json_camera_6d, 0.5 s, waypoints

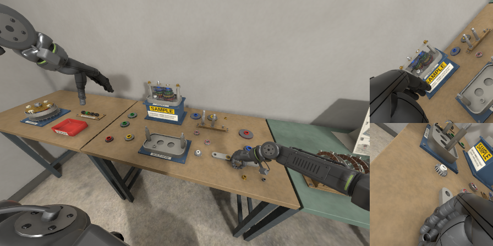R 259 219 624, 0 78 62, -82 -36 45, 8, tips 13 27 104, 20 47 106, 6 47 105, -9 34 54, -18 33 48. L -282 -90 399, 0 79 61, -39 57 -73, 81, tips 13 10 103, 18 -89 104, 3 -90 105, -11 -90 102, -24 -88 86. Base. Camera 571, 0 -79 -62
{"right": {"position": [0.259, 0.219, 0.624], "rotation": [-0.578, 0.507, -0.640, -0.816, -0.360, 0.452], "gripper": 0.008, "thumb": [0.013, 0.027, 0.104], "index": [0.020, 0.047, 0.106], "middle": [0.006, 0.047, 0.105], "ring": [-0.009, 0.034, 0.054], "little": [-0.018, 0.033, 0.048]}, "left": {"position": [-0.282, -0.090, 0.399], "rotation": [0.922, 0.238, -0.306, -0.388, 0.567, -0.727], "gripper": 0.081, "thumb": [0.013, 0.010, 0.103], "index": [0.018, -0.089, 0.104], "middle": [0.003, -0.090, 0.105], "ring": [-0.011, -0.090, 0.102], "little": [-0.024, -0.088, 0.086]}, "base": [0.000, 0.000, 0.000]}

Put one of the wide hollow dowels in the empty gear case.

{"right": {"position": [0.212, 0.191, 0.578], "rotation": [-0.578, 0.504, -0.642, -0.816, -0.358, 0.454], "gripper": 0.000, "thumb": [0.014, 0.032, 0.102], "index": [0.019, 0.042, 0.104], "middle": [0.005, 0.044, 0.104], "ring": [-0.009, 0.034, 0.050], "little": [-0.018, 0.034, 0.045]}, "left": {"position": [-0.282, -0.090, 0.398], "rotation": [0.922, 0.238, -0.306, -0.388, 0.568, -0.726], "gripper": 0.081, "thumb": [0.013, 0.010, 0.103], "index": [0.018, -0.089, 0.104], "middle": [0.003, -0.090, 0.105], "ring": [-0.011, -0.090, 0.102], "little": [-0.024, -0.088, 0.086]}, "base": [0.000, 0.000, 0.000]}
